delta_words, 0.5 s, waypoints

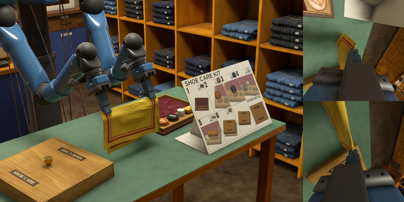R -178 561 1342, 30 88 -37, 55 -48 -69, 3. L -17 560 1475, 30 88 -37, 55 -48 -68, 3. Base. Camera 767, -1 37 93, 100 3 0

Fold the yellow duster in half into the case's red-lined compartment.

R left 1 down 1 away 2 tipaway 0 open 3 L left 2 away 1 ccw 1 open 2 B500500500
